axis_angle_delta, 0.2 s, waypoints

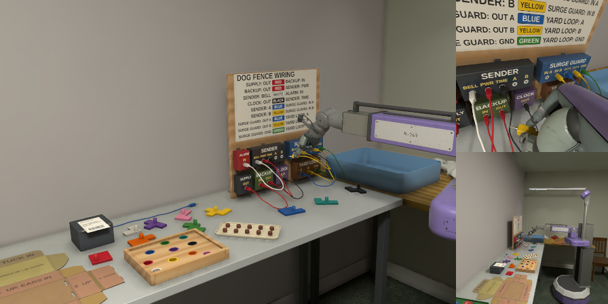R 759 -167 211, 41 28 -86, 51 -86 -4, 0, tips 16 37 122, 16 60 122, 7 32 69, -8 29 64, -17 31 57. Base. Camera -119 1323 626, 63 -75 -22, -77 -64 -3

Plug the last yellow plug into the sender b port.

position: -1.2 -4.9 -1.0; rotation: 0.00 -0.01 -1.00 18.4; thumb: 0.2 1.5 -0.6; index: 0.2 -1.5 -0.4; middle: 0.0 0.1 0.2; ring: 0.0 0.0 0.0; little: 0.1 0.0 0.2
base: -0.1 0.0 0.0
